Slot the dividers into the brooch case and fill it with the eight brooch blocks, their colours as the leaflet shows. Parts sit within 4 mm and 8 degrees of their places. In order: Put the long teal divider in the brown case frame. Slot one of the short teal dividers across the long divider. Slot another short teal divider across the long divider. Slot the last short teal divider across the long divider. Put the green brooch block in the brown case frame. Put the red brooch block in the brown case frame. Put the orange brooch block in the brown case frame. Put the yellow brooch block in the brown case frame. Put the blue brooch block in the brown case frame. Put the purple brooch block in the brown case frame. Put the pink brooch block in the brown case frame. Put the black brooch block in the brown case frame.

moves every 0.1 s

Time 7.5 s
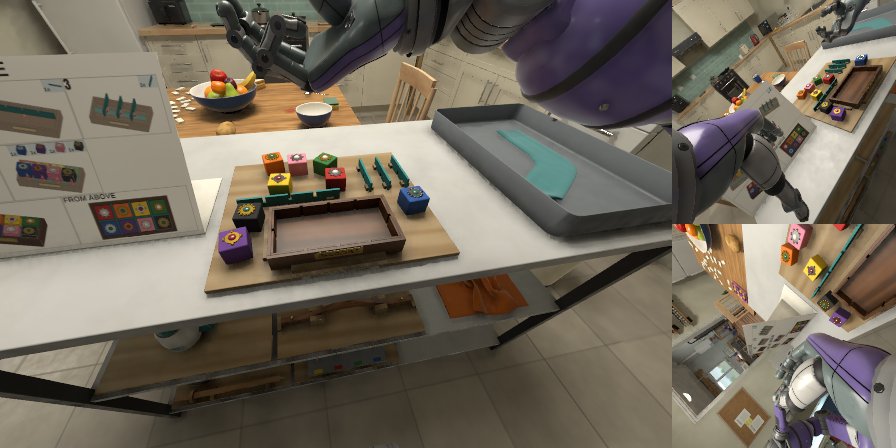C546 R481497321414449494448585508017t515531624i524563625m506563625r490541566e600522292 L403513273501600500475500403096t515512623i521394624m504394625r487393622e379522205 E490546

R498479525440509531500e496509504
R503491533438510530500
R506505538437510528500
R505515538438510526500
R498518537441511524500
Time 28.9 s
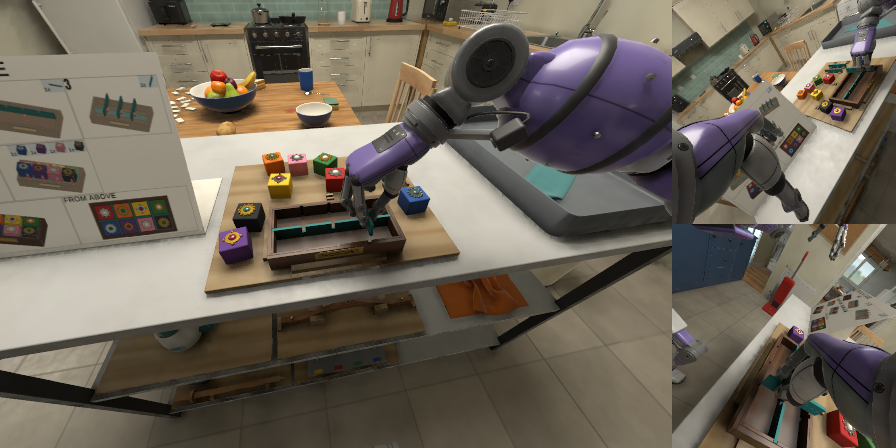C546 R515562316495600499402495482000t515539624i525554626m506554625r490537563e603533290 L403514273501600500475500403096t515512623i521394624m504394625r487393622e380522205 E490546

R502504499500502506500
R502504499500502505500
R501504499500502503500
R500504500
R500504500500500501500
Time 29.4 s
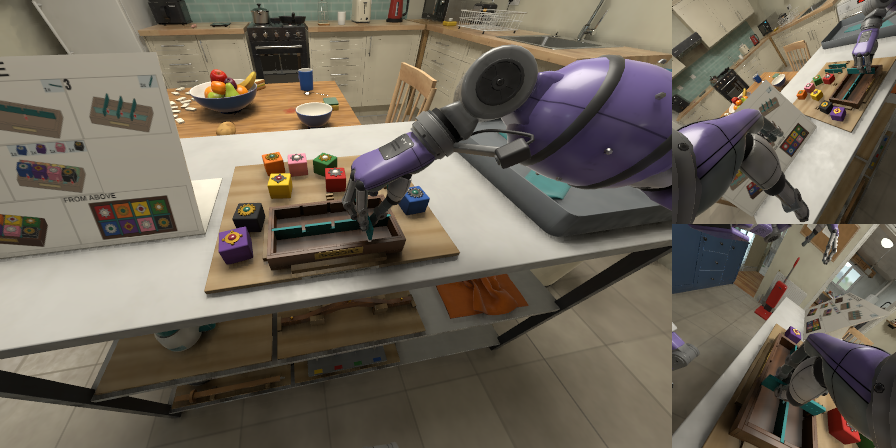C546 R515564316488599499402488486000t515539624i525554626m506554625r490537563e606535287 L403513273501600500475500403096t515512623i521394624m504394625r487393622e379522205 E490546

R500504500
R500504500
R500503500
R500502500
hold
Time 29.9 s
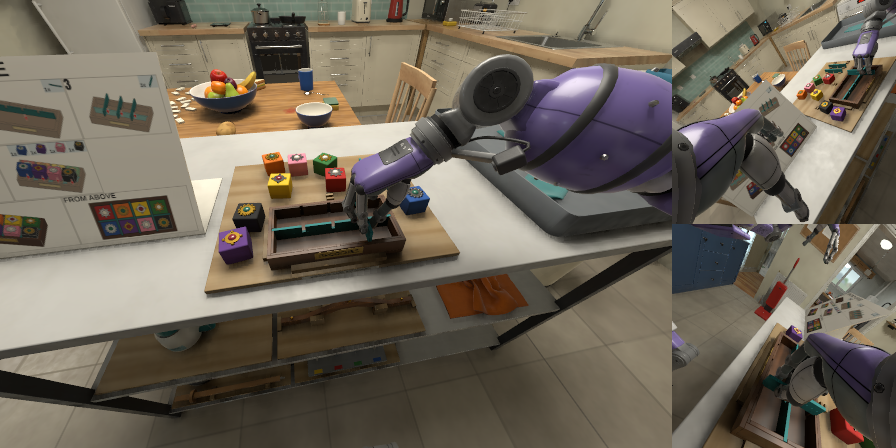C546 R515566316487599499402487485000t515539624i525554626m506554625r490537563e607536286 L403513273501600500475500403096t515512623i521394624m504394625r487393622e379522205 E490546

hold
R500500500
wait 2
R500504500
R500508500
R500508500
R500507500
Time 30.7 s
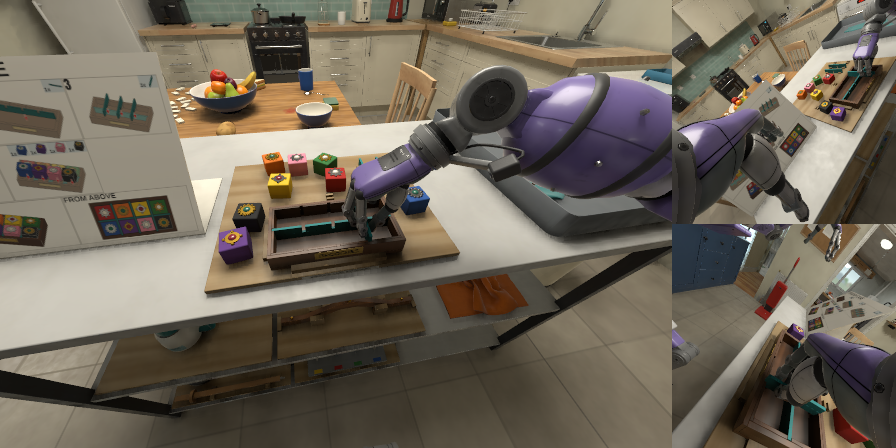C546 R515568316487599499402487485000t515539624i525554626m506554625r490537563e607537286 L403513273501600500475500403096t515512623i521394624m504394625r487393622e379522205 E490546

R500504500
hold
hold
R500504500t501508497i499496498m500496498r500499500
R500507500t501500500i500499500m500499500r500500501
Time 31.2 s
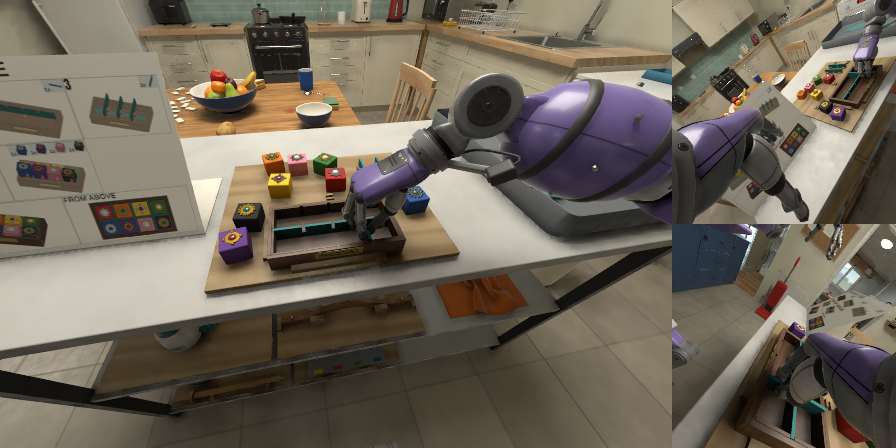C546 R515570316487599499402487485000t515539624i525554626m506554625r490537563e607537286 L403513273501600500475500403096t515512623i521394624m504394625r487393622e379522205 E490546

R500505500t500499500i500501500m500501500r500501500
R500502500t500499500i500502500m500502500r500501500
R500502500t500498500i500503500m500503500
Rt500498500i500503500m500503500
Rt500492500i499510500m500507500r500501501
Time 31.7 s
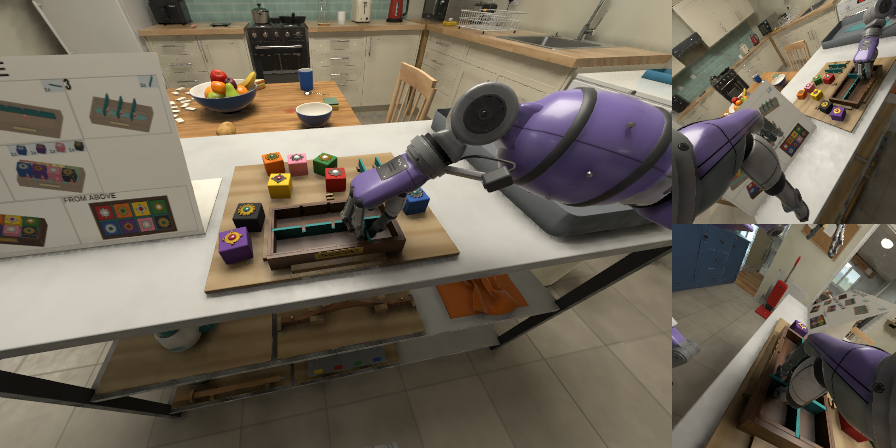C546 R515572316487599499402487485006t515536624i525556627m506557625r490537563e607538286 L403513273501600500475500403096t515512623i521394624m504394625r487393622e379522205 E490546

R500498500t500494500i499508499r500502502
R500491500t500496500i499505499
R500482501e498491503
R502474506500499498500r500501501e496486506
R505470514500499497500m501500500
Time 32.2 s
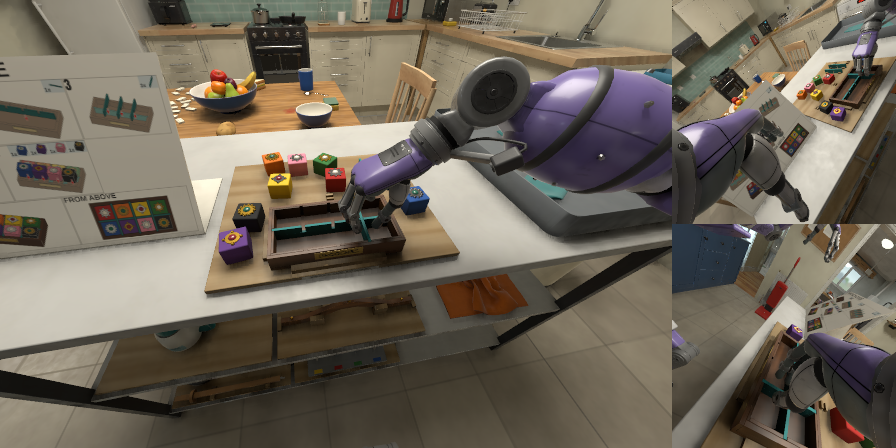C546 R516565317488599499402488485019t515530624i524564626m506564625r490539566e606535287 L403514273501600500475500403096t515512623i521394624m504394625r487393622e379522205 E490546

R510480529500499497500
R514493542500499497500
R516499547500498497500
R516500547501498497500
R517500547501499497500e478493516
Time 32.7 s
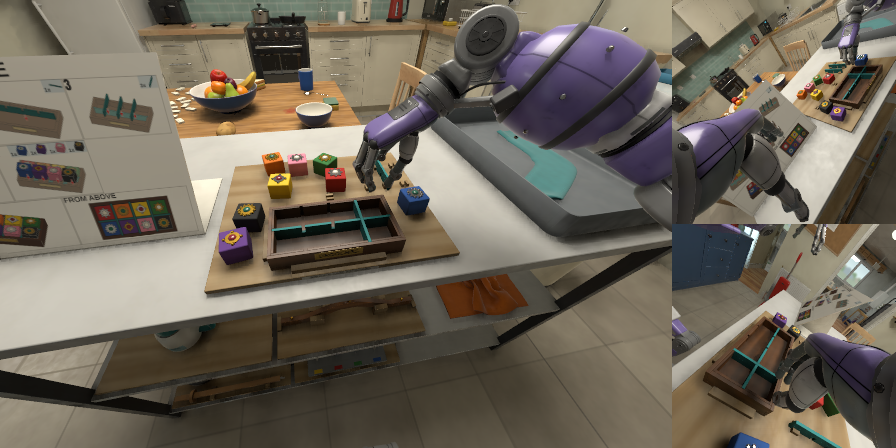C546 R523560338493600499402493482018t515530624i524564626m507564625r490540566e597533295 L403514273501600500475500403096t515512623i521394624m504394625r487393622e379522205 E490546

R517501547501499496500e474490517
R516503546501499496500
R514506542501499497500
R509514528501499497500
R504520513
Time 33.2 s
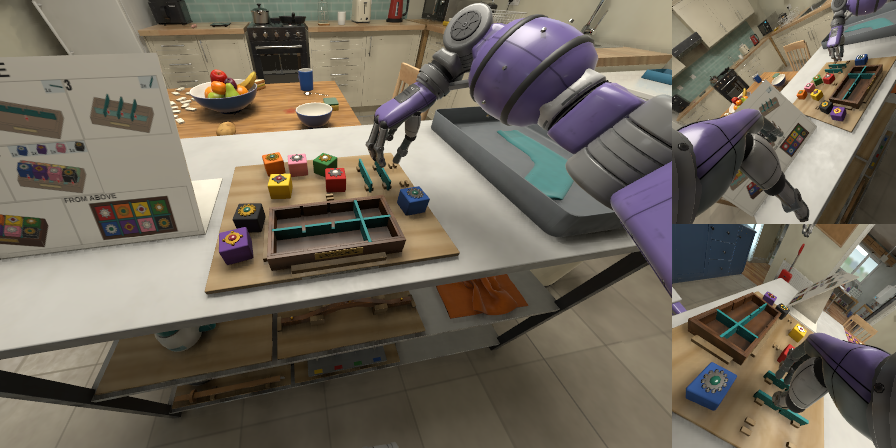C546 R530563360498600499402498480018t515530624i524564626m507564625r490540566e582529303 L403514273501600500475500403096t515512623i521394624m504394625r487393622e379522205 E490546

R502516504501500498500
R501507501
hold
R500501500
hold
hold
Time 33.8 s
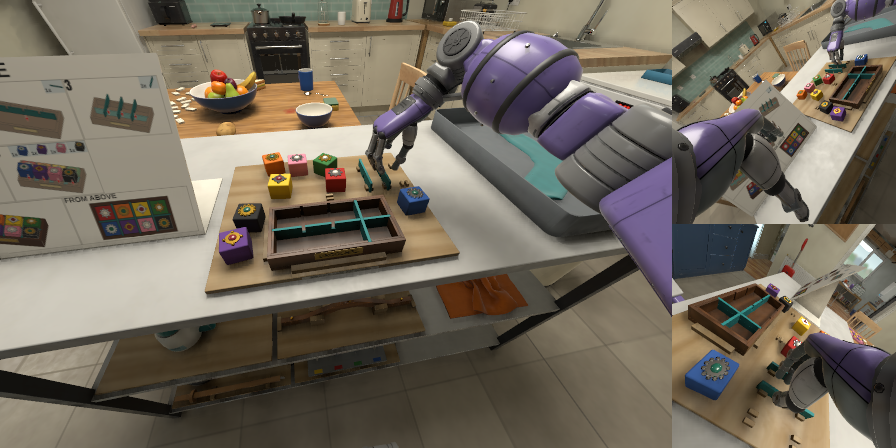C546 R531567361500600500402500480018t515530624i524564626m507564625r490540566e581531304 L403514273501600500475500403096t515512623i521394624m504394625r487393622e379522205 E490546

R500505500500499500500
R500510500
R500511500500499500500
R500509500
R500509500
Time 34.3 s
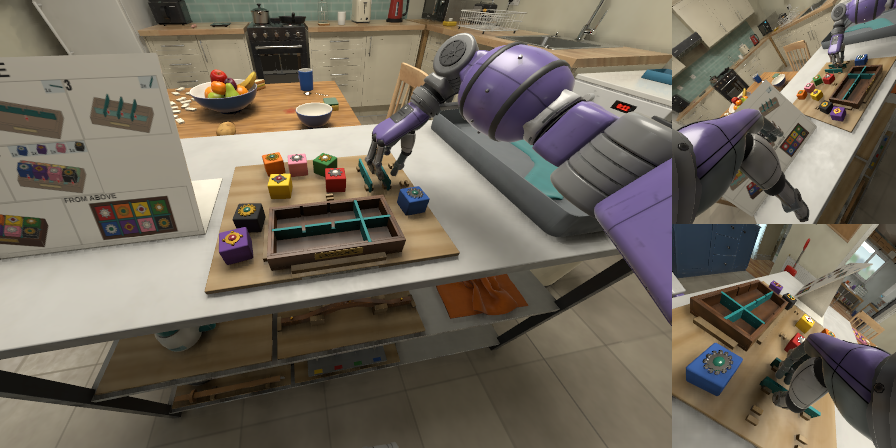C546 R531571361500600500402500478018t515530624i524564626m507564625r490540566e581533304 L403514273501600500475500403096t515512623i521394624m504394625r487393622e379522205 E490546

R500509500
hold
R500501500
hold
hold
Rt500505500i499494500m500495500
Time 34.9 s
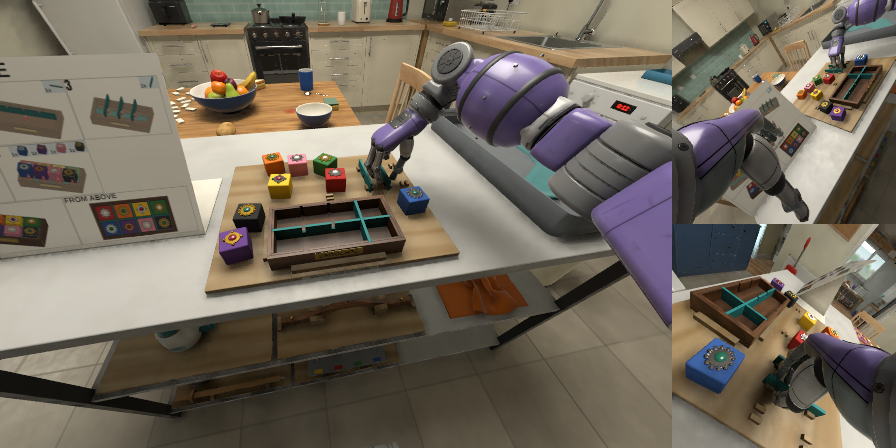C546 R531574361500600500402500478018t515530624i524564626m507563625r490540566e581534303 L403514273501600500475500403096t515512623i521394624m504394625r487393622e379522205 E490546

hold
Rt500505500i500494500m500494500
Rt500505500i500494500m500494500
Rt500504500i500494500m500494500
Rt500505500i500494500m500494500
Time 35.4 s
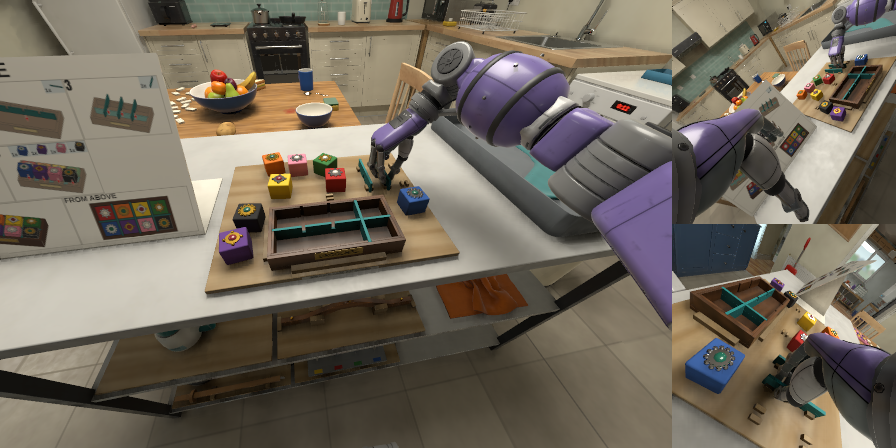C546 R531574361500600500402500478004t515537625i524556626m507555626r490540566e581534303 L403514273501600500475500403096t515512623i521394624m504394625r487393622e379522205 E490546

Rt500501499i500497499m499499499
Rt501508497i499495497m499497497r500500499
Rt502514494i498492496m499494496r500500497
Rt502517494i497489496m499492496
Ri497489496r500500497
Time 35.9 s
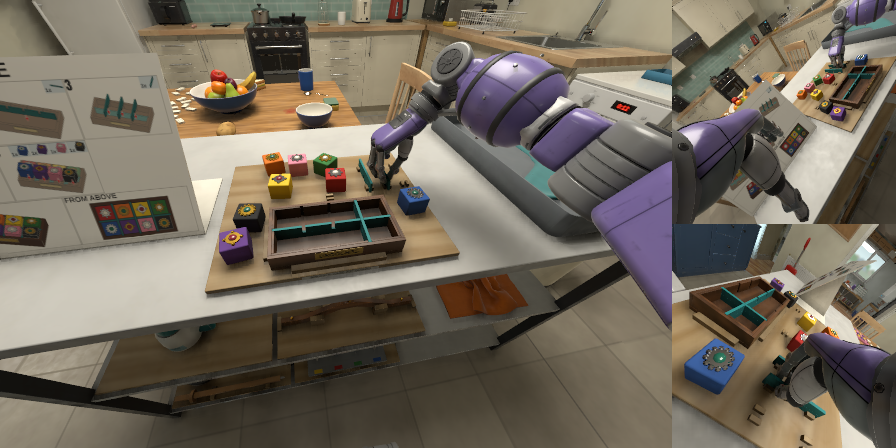C546 R531574361500600500402500478000t515540623i524555626m506555625r490540563e581534304 L403514273501600500475500403096t515512623i521394624m504394625r487393622e379522205 E490546

Rt501514495m500491496r500500497
Rm500491496
Rr500500497
Rr500501497
Rr500498501
Rr500499501
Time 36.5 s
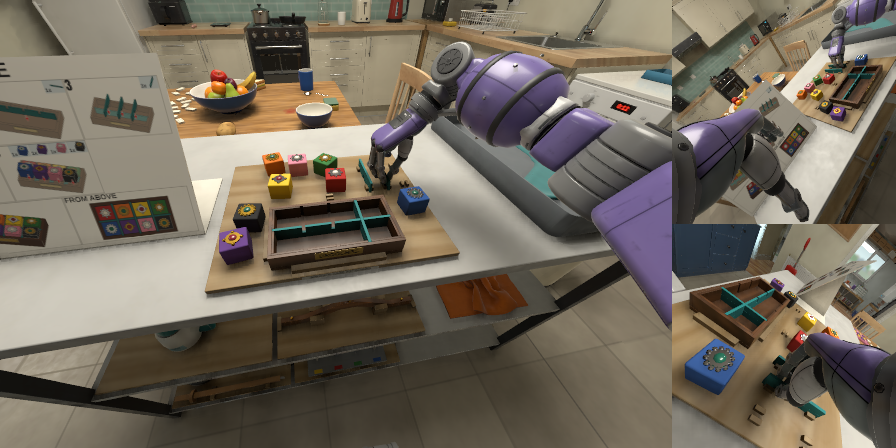C546 R531574361500600500402500478000t515540624i524555626m506554625r490539560e581534304 L403514273501600500475500403096t515512623i521394624m504394625r487393622e379522205 E490546

hold
Rr500499502
hold
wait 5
R501495500
R501489500
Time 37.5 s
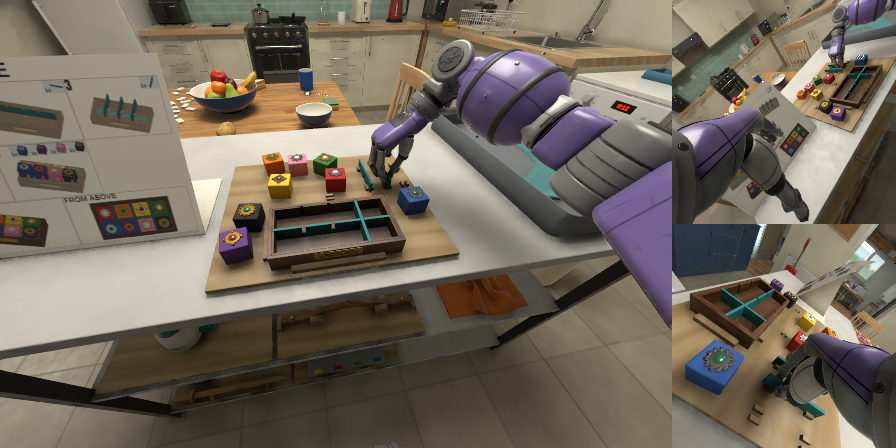C546 R531572361500600500402500479000t515540624i524555626m506554625r490538562e581534303 L403514273501600500475500403096t515512623i521394624m504394625r487393622e379522205 E490546

R500480500
R498475498e500485501
R492472489
R486474477
R480483467500501501500
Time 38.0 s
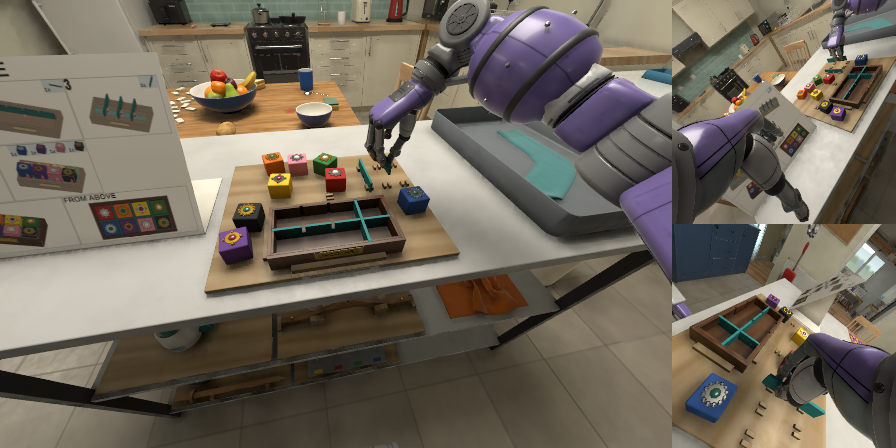C546 R527559354500600500402500479000t515539624i524554626m506554625r490538562e584528302 L403514273501600500475500403096t515512623i521394624m504394625r487393622e379522205 E490546

R475494460
R473500457499501502500
R473501457e515503491
R473501457499501501500e510500494
R472500456499501501500e508500495
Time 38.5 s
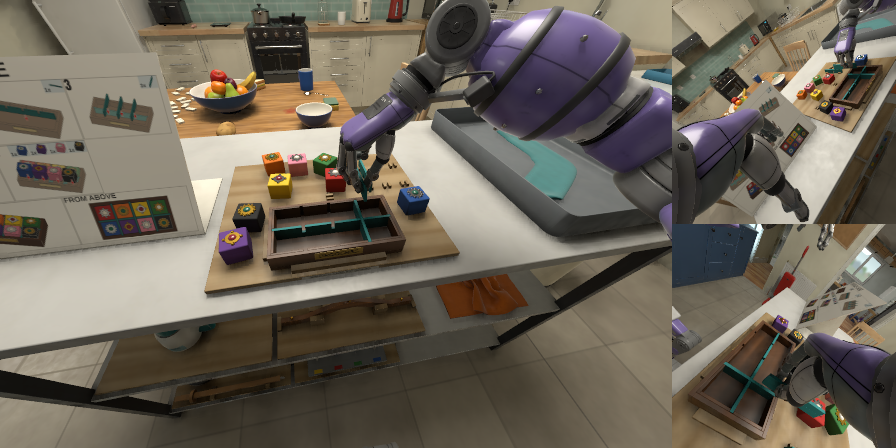C546 R512558331498600500402499481000t515539624i524554626m506554625r490538562e593530298 L403514273501600500475500403096t515512623i521394624m504394625r487393622e379522205 E490546

R473500457499501502500
R475501460
R481506470
R487510480499500501500
R494509490
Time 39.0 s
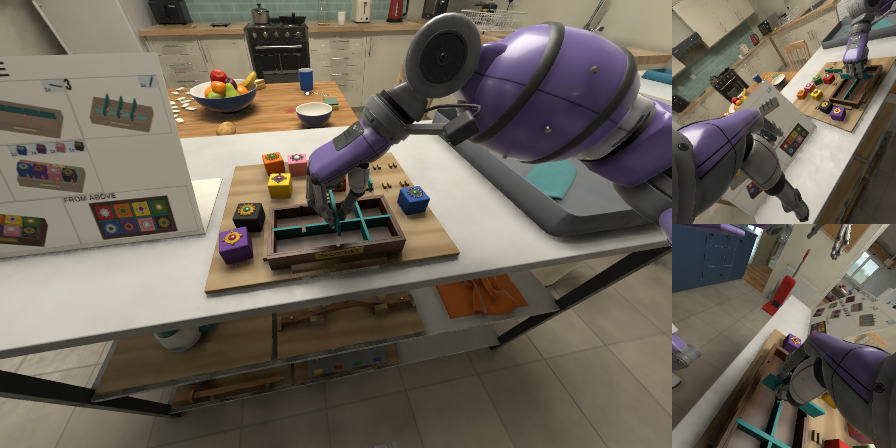C546 R502560315497600500402497482000t515539624i524554626m506554625r490538562e594531297 L403514273501600500475500403096t515512623i521394624m504394625r487393622e379522205 E490546

R498505497
R500502500
hold
hold
R501504500502500503500
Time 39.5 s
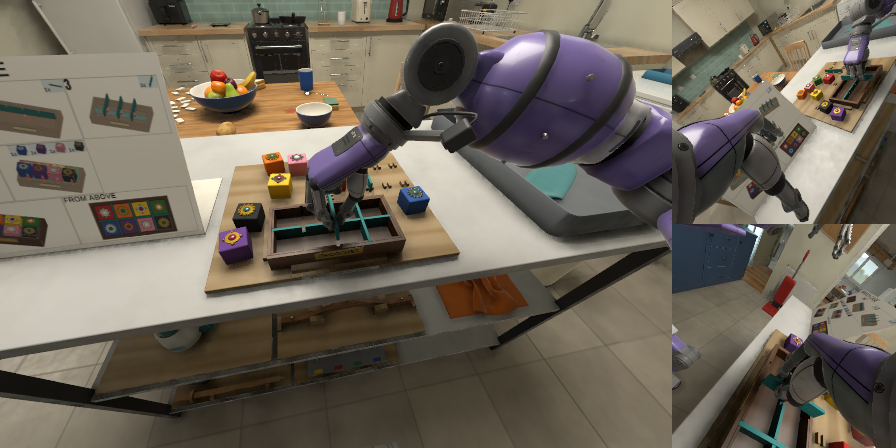C546 R502562314496600499402496482000t515539624i524554626m506554625r490538562e594532297 L403514273501600500475500403096t515512623i521394624m504394625r487393622e379522205 E490546

R502508500503499506500
R502507500
R501505500501500502500
R500504500
R500503500500500500500
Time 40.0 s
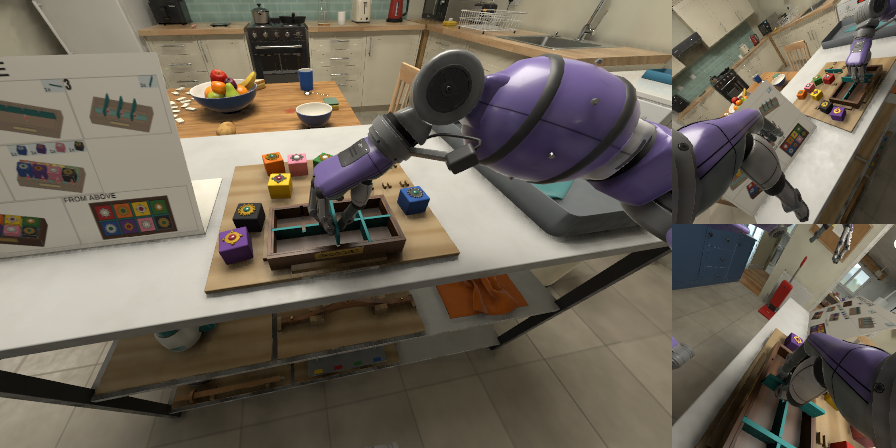C546 R502565314490600502402491481000t515539624i524554626m506554625r490538562e597535295 L403514273501600500475500403096t515512623i521394624m504394625r487393622e379522205 E490546

R500503500
R500504500
hold
R500501500
hold
hold
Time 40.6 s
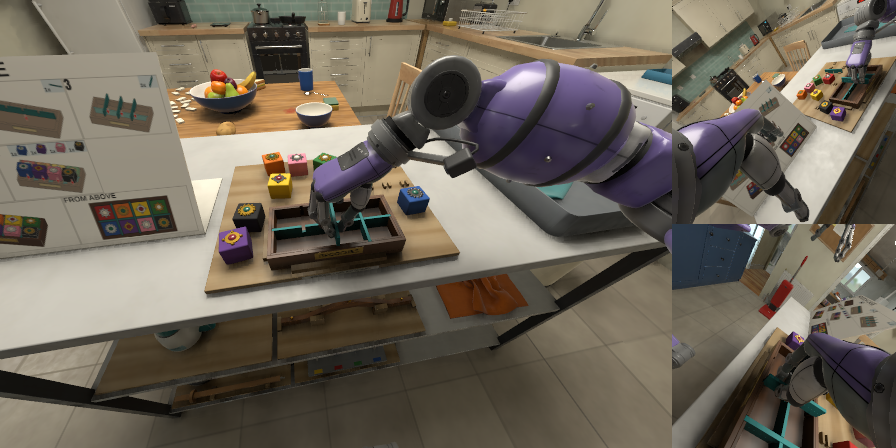C546 R502566314491600502402491481000t515539624i524554626m506554625r490538562e597535295 L403514273501600500475500403096t515512623i521394624m504394625r487393622e379522205 E490546

R500504500
R500508499
R500509500
R500508500
R500504500
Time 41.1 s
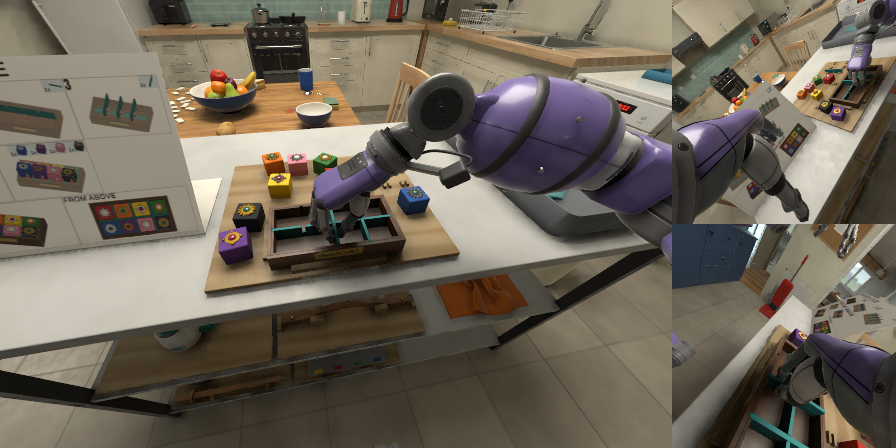C546 R502570314491600502402491481000t515539624i524554626m506554625r490538562e597537294 L403514273501600500475500403096t515512623i521394624m504394625r487393622e379522205 E490546

hold
hold
R500503500t501507497i499495498m500496498r500499500
R500505500t501500500i500499500m500499500r500500499
R500505500t500499500i500501500m500501500r500501500e500498500
Rt500499500i500502500m500502500r500501500
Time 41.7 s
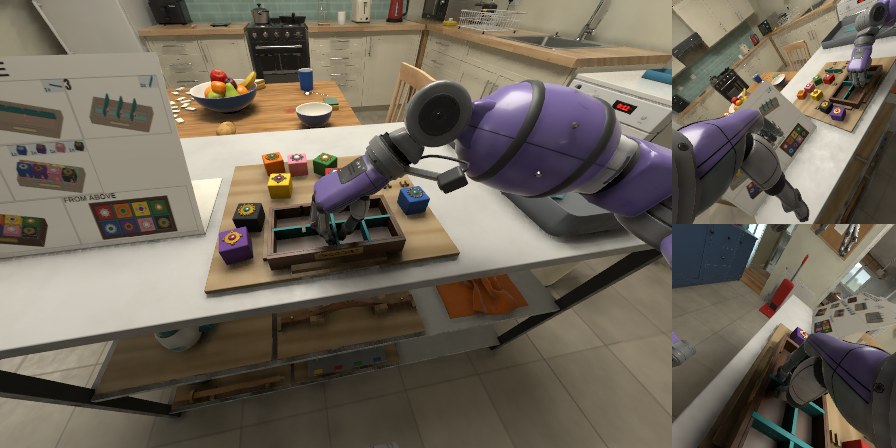C546 R502572314491600502402491481003t515537624i524555626m507555626r490538562e597537294 L403514273501600500475500403096t515512623i521394624m504394625r487393622e379522205 E490546

Rt500499500i500503500m500503500
R500501500t500498500i500503500m500503500
Rt500493500i500508500m500507500r500500502
R500498500t500494500i500506500r500501503
R500491500
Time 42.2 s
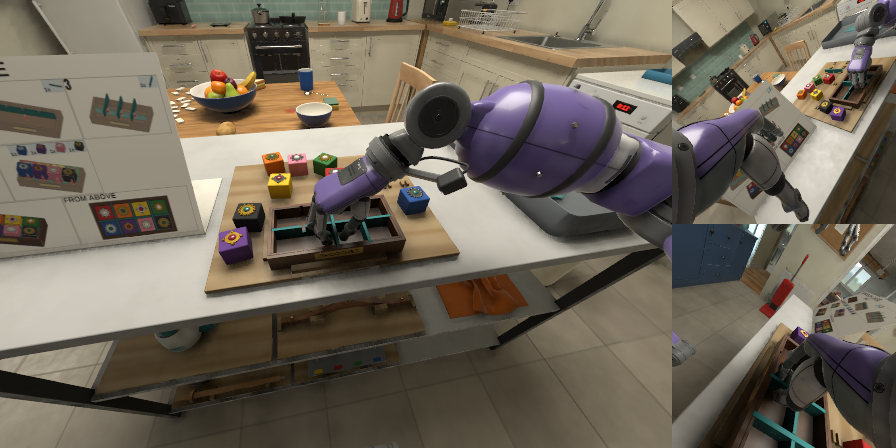C546 R502572314491600502402491481015t515532624i524562626m507562625r490538564e597537294 L403514273501600500475500403096t515512623i521394624m504394625r487393622e379522205 E490546

R500483501r500502502
R502474505500500499500r500501501
R505470512500500498500
R511480527499500498500
R516493540499500498500
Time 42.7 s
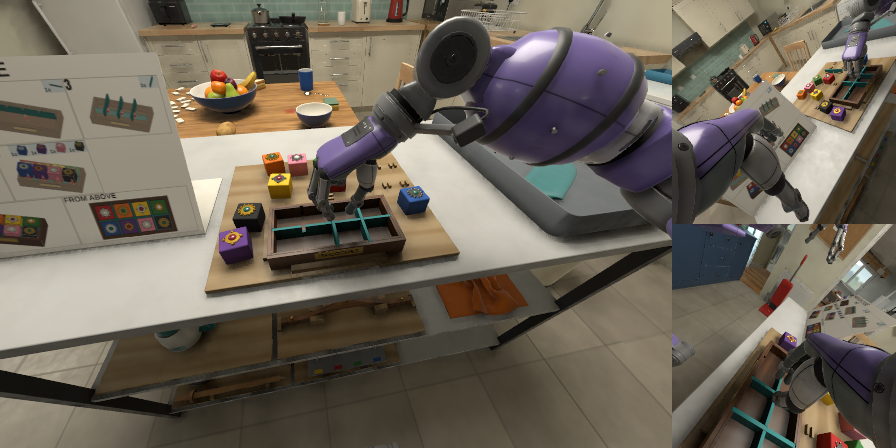C546 R505560320493600502402493481018t515530624i524563626m507563626r490540566e595532296 L403514273501600500475500403096t515512623i521394624m504394625r487393622e379522205 E490546

R518499545499500498500e490496507
R518500545500500497500e489494507
R519500546
R518501545500501497500
R518501545500501497500
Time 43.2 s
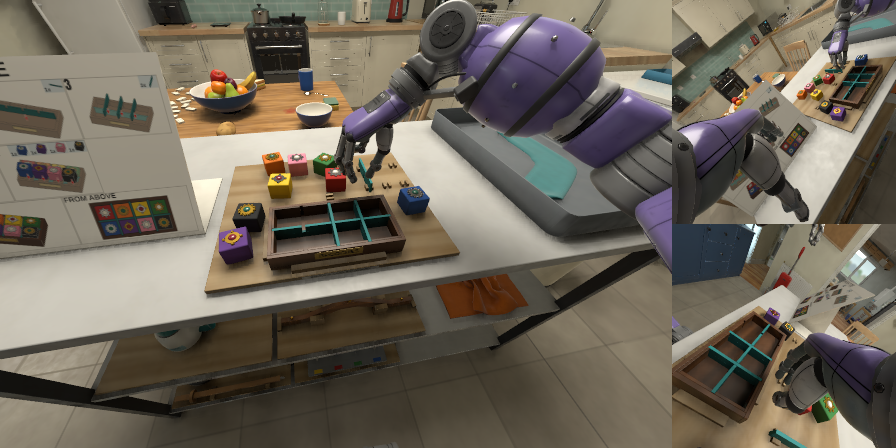C546 R515560345497600500402497481018t515530624i524563626m507563626r490540566e587530301 L403513273501600500475500403096t515512623i521394624m504394625r487393622e379522205 E490546

R516501541500500497500
R512507531
R507513518
R504512509
R501506503
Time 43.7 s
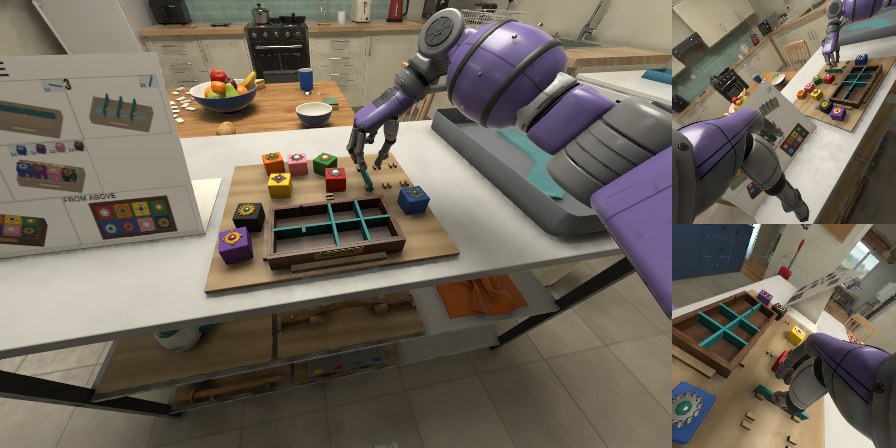C546 R520563359499600499402499481018t515530624i524563626m507563626r490540566e578530305 L403514273501600500475500403096t515512623i521394624m504394625r487393622e379522205 E490546

R500502501501500499500
hold
hold
hold
R500507500
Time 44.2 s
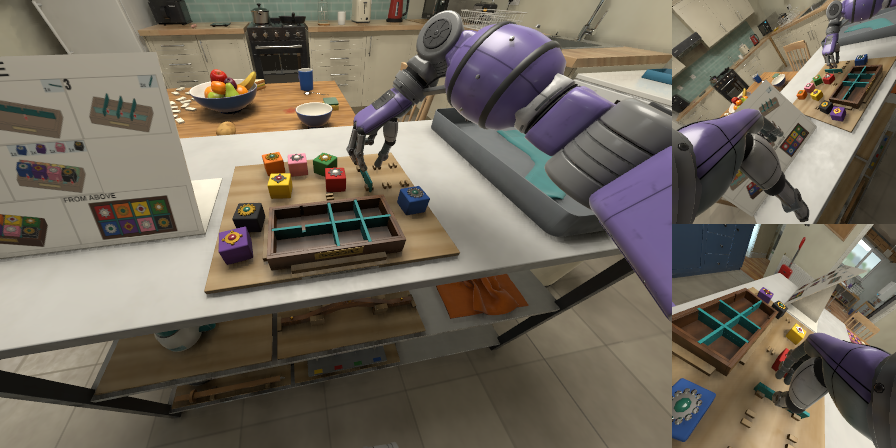C546 R521564359500600500402500481018t515530624i524563626m507563626r490540566e578530305 L403514273501600500475500403096t515512623i521394624m504394625r487393622e379522205 E490546

R499515500500501500500
R500517500e503505499
R500514500
R500512500
R500511500
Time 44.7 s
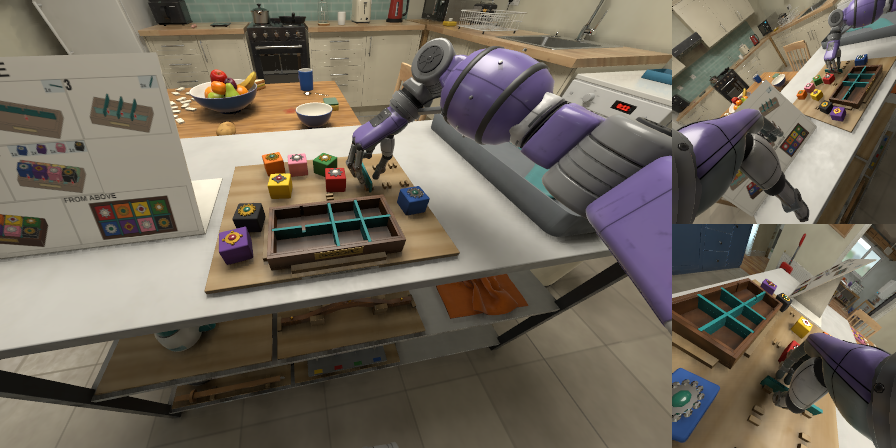C546 R520572359500600500402500482018t515530624i524563626m507563626r490540566e579534304 L403514273501600500475500403096t515512623i521394624m504394625r487393622e379522205 E490546

R500506500
hold
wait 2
Rt500504501i500493500m500494500
hold
Rt500505500i500493499m500494499
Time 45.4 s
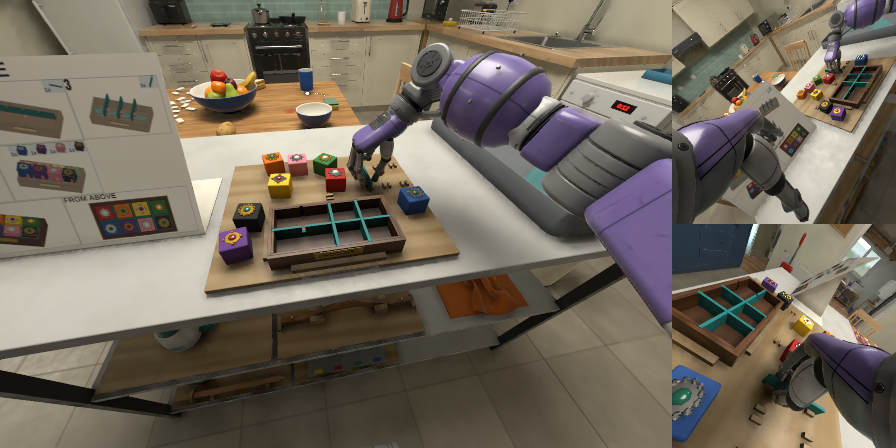C546 R520573359500600500402500482014t515532625i524560626m507561626r490540566e579534304 L403514273501600500475500403096t515512623i521394624m504394625r487393622e379522205 E490546

Rt500506499i499492499m500494499
Rt500506500m500495500
Rt500505500i499499500m500495501
Rt500502499i499497499m499499499
Rt501508496i499495498m499497497r500500498
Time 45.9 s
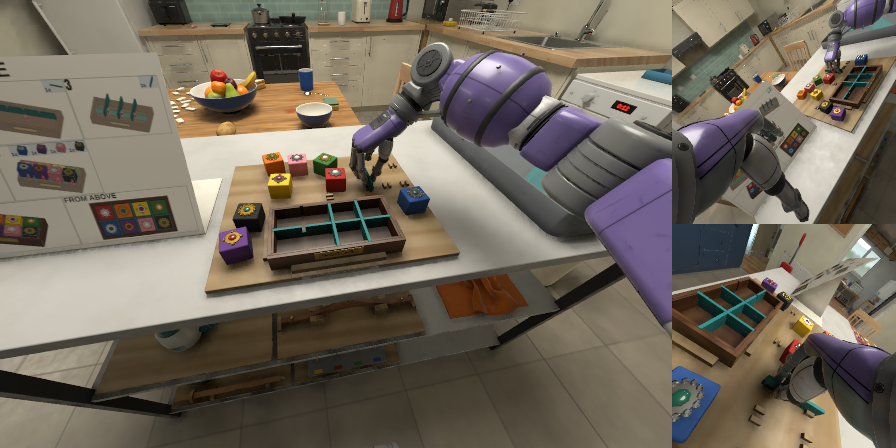C546 R520573359500600500402500482002t515537625i524555626m507554626r490540566e579534304 L403514273501600500475500403096t515512623i521394624m504394625r487393622e379522205 E490546

Rt501509496i499493497m499496496r500500497
Rt501512496i499492497m500493497
Rr500500497
Rt501513496i498492498r500500497
Rt502515495i498491497m499493497
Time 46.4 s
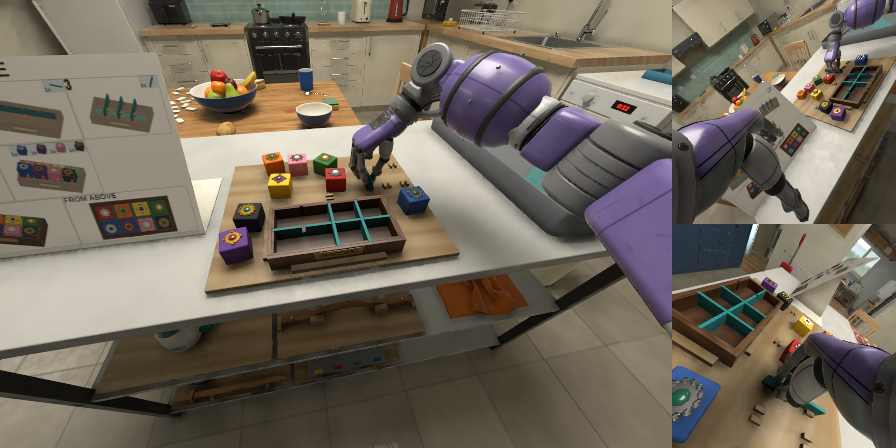C546 R520573359500600500402500482000t515538624i524553626m507554625r490540561e579534304 L403514273501600500475500403096t515512623i521394624m504394625r487393622e379522205 E490546

Rr500498500
Ri498494498
hold
Rr500498501
Rt501514495i498493497
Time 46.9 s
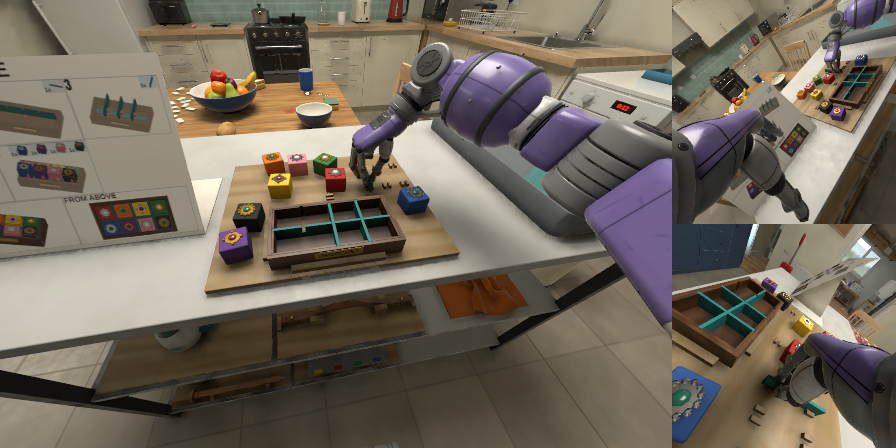C546 R520573359500600500402500482000t515539624i524554626m506554625r490538562e579534304 L403514273501600500475500403096t515512623i521394624m504394625r487393622e379522205 E490546

Rr500499501
hold
hold
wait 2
R500495500
R500488500
